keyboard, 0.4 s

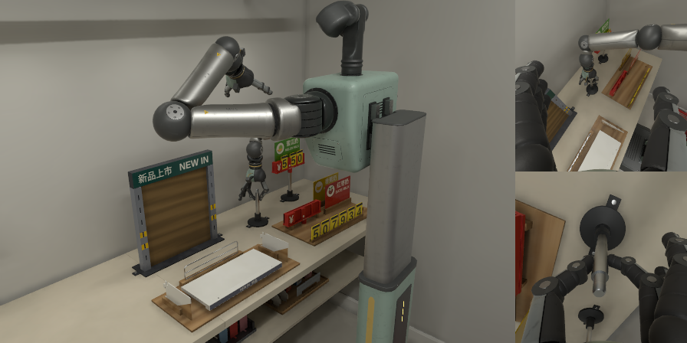R -20 767 1823, 3 100 -1, -94 3 33, 11, tips 0 -15 144, 23 77 145, 0 13 146, -23 77 145. L -38 217 1488, 22 52 82, 95 6 -29, 126, tips 0 76 145, 23 -74 147, 0 -74 147, -23 -74 147. Base. Camera 898, -1 33 94, 100 2 0

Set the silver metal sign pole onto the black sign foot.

R> d2 w1 i2 e45 l1 x10 thumb 0 -6 4 middle 0 8 7
